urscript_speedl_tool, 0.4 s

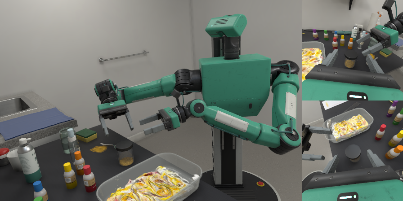R -161 357 820, 29 64 -71, -92 0 -38, 88. L -59 345 799, -96 17 -21, -21 1 98, 88. Camera 480, -3 29 96, 99 10 0

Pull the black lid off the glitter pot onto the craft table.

speedl(in_tool([0.000, 0.000, 0.000, 0.00, 0.00, 0.00]), a=5) # right
rq_move(51) # right
speedl(in_tool([-0.077, 0.000, 0.012, 0.00, 0.00, 0.00]), a=5) # left
rq_move(51) # left
